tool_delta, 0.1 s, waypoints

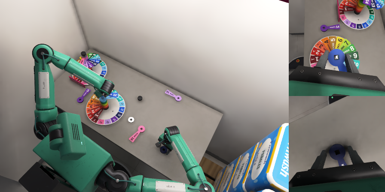R 122 1348 433, -18 97 -18, -71 0 70, 64. L -303 1156 766, -38 84 39, 72 0 69, 48. Base. Camera 1371, 0 84 54, 100 1 0

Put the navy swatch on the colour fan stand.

R498500508500501499496 L495500508500500502494 B500499500
